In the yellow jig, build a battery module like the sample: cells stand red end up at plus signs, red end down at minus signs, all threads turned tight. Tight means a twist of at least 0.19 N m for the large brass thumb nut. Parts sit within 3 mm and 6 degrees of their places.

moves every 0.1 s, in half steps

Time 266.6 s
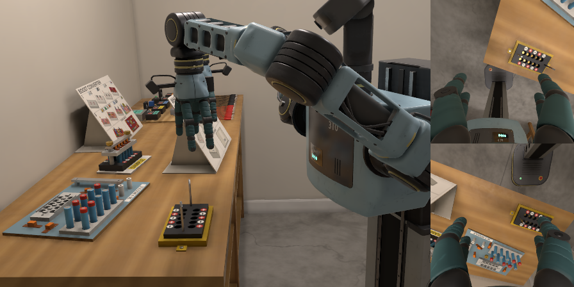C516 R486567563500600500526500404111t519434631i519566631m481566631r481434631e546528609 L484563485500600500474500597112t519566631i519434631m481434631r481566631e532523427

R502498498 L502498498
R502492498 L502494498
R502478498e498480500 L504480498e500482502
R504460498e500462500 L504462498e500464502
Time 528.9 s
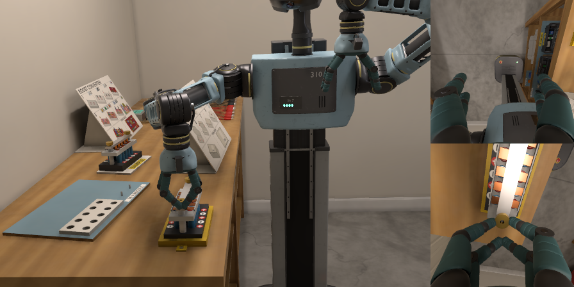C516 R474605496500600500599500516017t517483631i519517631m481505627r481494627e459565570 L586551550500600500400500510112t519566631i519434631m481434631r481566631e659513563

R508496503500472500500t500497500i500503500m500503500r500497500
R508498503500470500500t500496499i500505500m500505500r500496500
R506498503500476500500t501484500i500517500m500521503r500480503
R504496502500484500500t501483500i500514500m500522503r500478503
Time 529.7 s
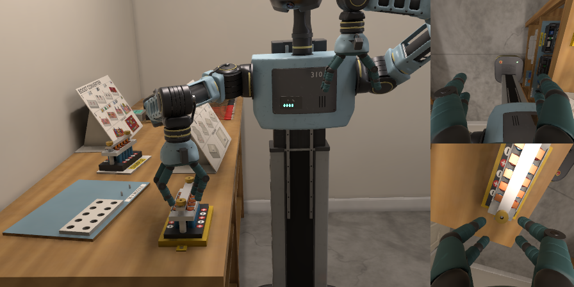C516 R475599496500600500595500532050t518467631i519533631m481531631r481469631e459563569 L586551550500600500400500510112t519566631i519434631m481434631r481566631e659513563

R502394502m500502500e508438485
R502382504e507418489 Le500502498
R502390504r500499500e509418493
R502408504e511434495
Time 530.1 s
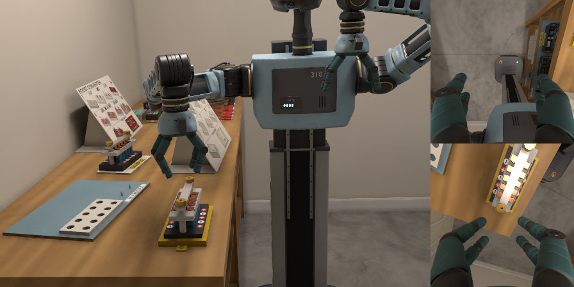C516 R475582496500600500595500532050t518467631i519533631m481532631r481468631e460552568 L586551550500600500400500510112t519566631i519434631m481434631r481566631e659513563

R502442502e511456495
R500470502
hold
hold
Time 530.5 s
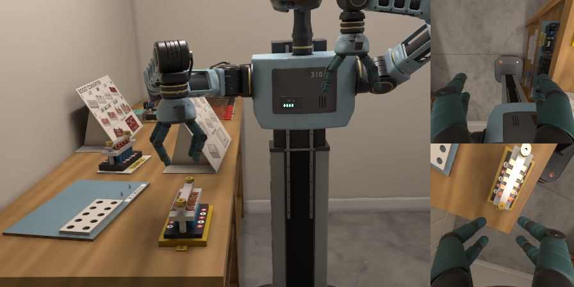C516 R475577496500600500595500532050t518467631i519533631m481532631r481467631e461547567 L586551550500600500400500510112t519566631i519434631m481434631r481566631e659513563

R502498502
hold
hold
hold
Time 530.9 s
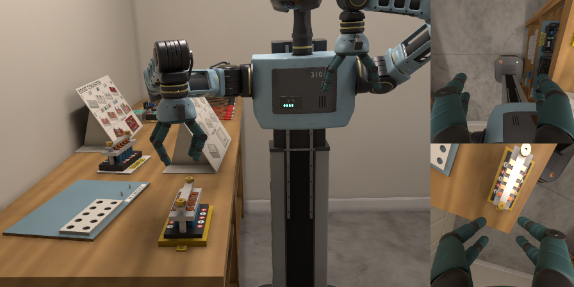C516 R475577496500600500595500532050t518467631i519533631m481532631r481467631e461547567 L586551550500600500400500510112t519566631i519434631m481434631r481566631e659513563

hold
hold
hold
hold
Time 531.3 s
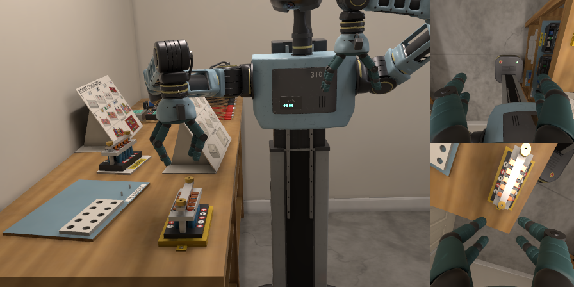C516 R475577496500600500595500532050t518467631i519533631m481532631r481467631e461547567 L586551550500600500400500510112t519566631i519434631m481434631r481566631e659513563

done
